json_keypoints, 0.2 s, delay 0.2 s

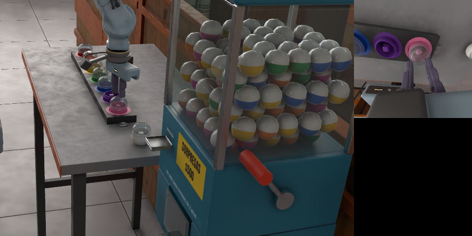R 495 -36 79, 0 0 -100, 34 -94 0, 23. Base. Camera 111 -1442 703, 34 83 -43, 94 -34 8
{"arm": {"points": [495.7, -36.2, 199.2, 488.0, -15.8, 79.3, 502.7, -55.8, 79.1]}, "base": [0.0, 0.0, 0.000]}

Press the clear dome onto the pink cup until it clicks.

{"arm": {"points": [497.8, -42.9, 198.4, 490.9, -24.6, 78.5, 503.9, -60.1, 78.3]}}
